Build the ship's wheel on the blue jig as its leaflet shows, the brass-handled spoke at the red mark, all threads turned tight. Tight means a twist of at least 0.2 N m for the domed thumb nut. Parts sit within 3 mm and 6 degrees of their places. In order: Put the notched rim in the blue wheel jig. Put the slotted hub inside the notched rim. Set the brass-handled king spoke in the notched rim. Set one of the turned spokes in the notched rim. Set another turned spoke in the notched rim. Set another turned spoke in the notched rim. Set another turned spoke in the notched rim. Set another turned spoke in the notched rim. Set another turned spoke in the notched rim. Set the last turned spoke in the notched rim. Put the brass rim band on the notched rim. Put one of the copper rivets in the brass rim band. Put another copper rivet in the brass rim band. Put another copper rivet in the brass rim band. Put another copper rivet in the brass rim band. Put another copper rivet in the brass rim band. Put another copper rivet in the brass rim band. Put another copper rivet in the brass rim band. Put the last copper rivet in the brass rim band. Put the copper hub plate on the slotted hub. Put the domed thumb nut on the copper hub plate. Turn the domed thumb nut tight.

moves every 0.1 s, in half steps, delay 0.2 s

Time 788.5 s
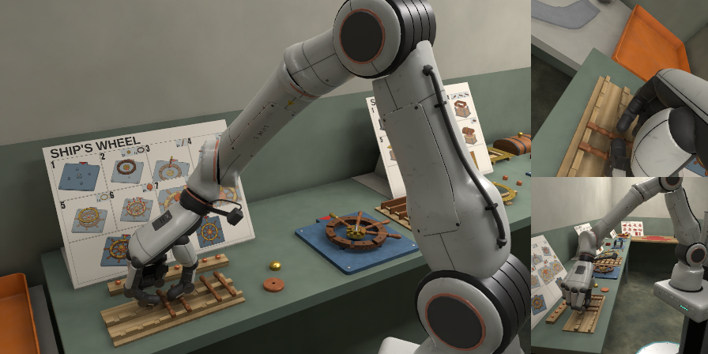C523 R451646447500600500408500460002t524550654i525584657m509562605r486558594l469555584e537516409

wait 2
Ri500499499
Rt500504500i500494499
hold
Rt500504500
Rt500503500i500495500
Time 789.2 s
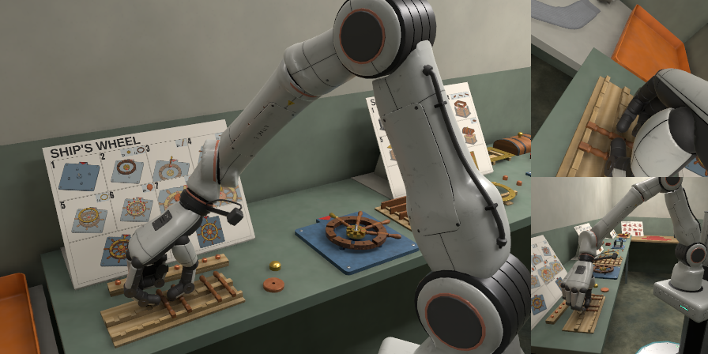C523 R451646447500600500408500460000t524551654i525583657m509562605r486558594l469555584e537516409

Rt500503500
Rt500499500i500499500
Rt501501498i501498498r500500499l501500500
Rt501504497i501496497m500500496r500500496l501501497
Rt501506497i501495497l501501496
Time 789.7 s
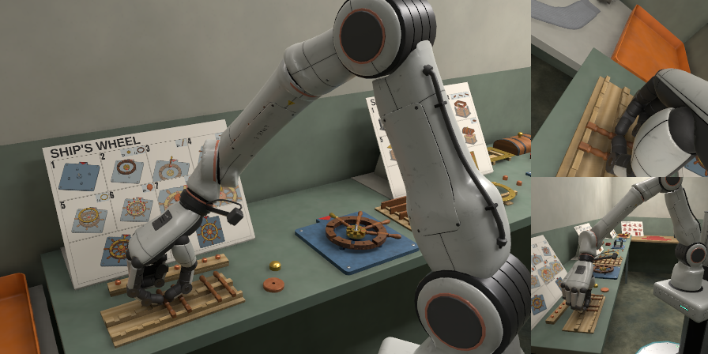C523 R451646447500600500408500460000t524554655i526578658m509562605r486558594l469555584e538516409

Rm500500495r500500496
Rm500500495r500500496l501501496
R502490499r500500496
R502478499m500500496r500501496l501501497
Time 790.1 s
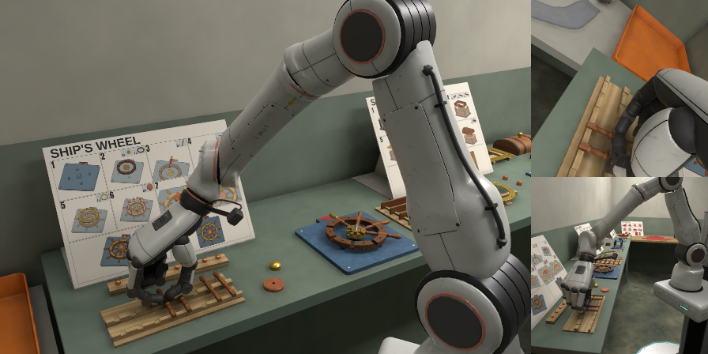C523 R451646447500600500408500460000t524554654i526578657m509562601r486558589l470556581e537516409

R510458508500510500500m500500496r500501496l500501497
R525438522500522500500
R550430541500544500500m500500496r499501496l500501497
R573434559500566500500
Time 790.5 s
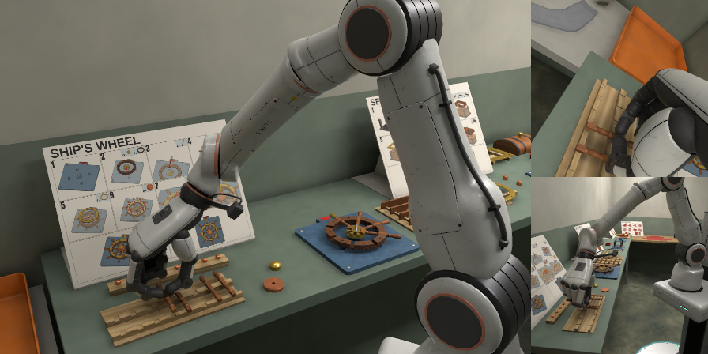C523 R452641447500600500407500463000t524554654i526578657m509562595r486558585l470558576e540515407

R584448565500576500500m500501497r499501497l500501498
R588460563500580500500
R583472557499574498500m500502498r500502498
R568482544501560497500
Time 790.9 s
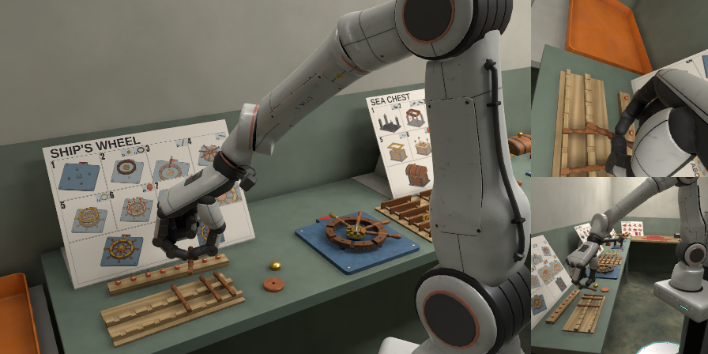C523 R465628459499600500400499507000t524554654i526578657m509562591r486559581l469559573e555509395

R556490536503548497500
R552492531503544497500
R553492529501544497500
R552494527501542497500
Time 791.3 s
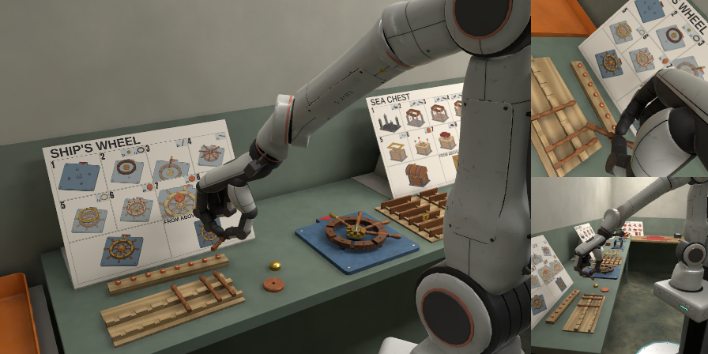C523 R479623469499600499413499549000t524554654i526578657m509564589r486560579l469559573e564507384

R549496526503540497500
R548498524502540495500
R548498522501540497500
R550498523501540497500
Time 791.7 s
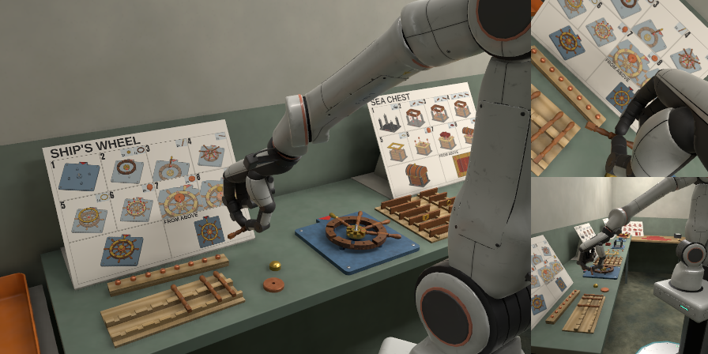C523 R492622476499600499437500577000t524554654i526578657m509564589r486561579l469559572e568507379

R552498522501540497500
R552500522501542497500
R552500522500542496500
R566502525500552496500
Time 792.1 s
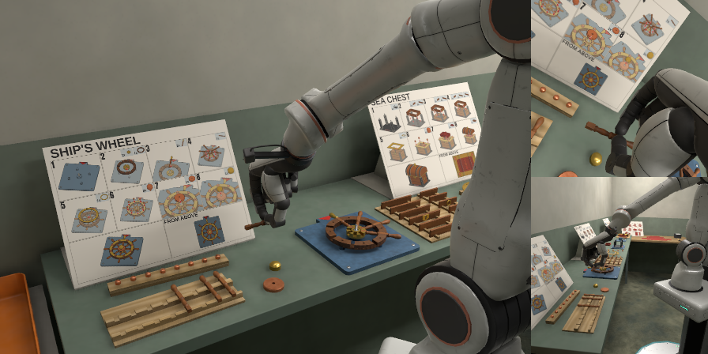C523 R501621480499600499460500592000t524554654i526578657m509564589r486561579l469559572e570507376

R582504526501564497500
R594508528501574497500
R605512529500582496500
R614518527500586496500
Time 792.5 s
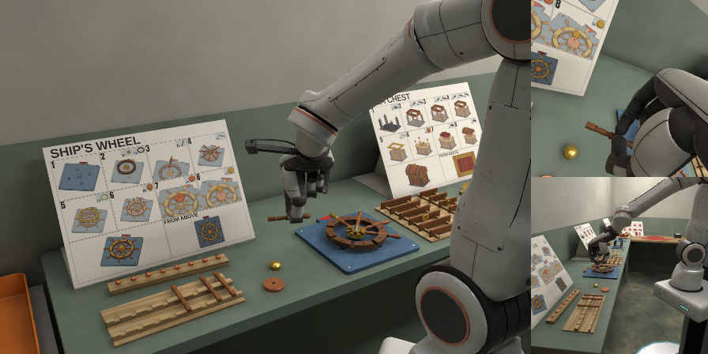C523 R517621486498600499502501600000t524554654i526578657m509564589r486561579l469559572e570507376

R618528523498588496500
R616538518498586496500
R611550513499580494500
R589556508499564494500
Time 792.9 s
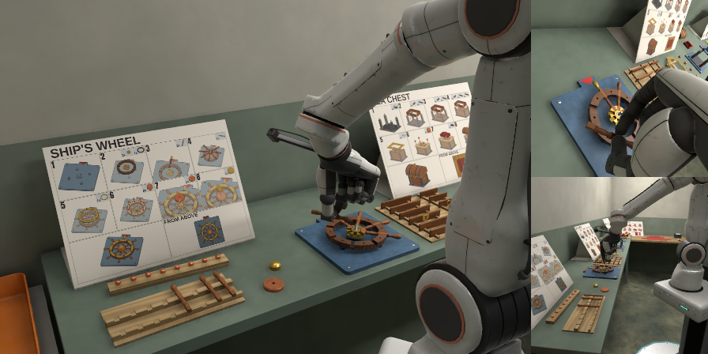C523 R541625492497600500562502578000t524554654i526578657m509564589r486561579l469559572e565507384

R554556504499540494500
R524544500500520496500
R508522499
hold
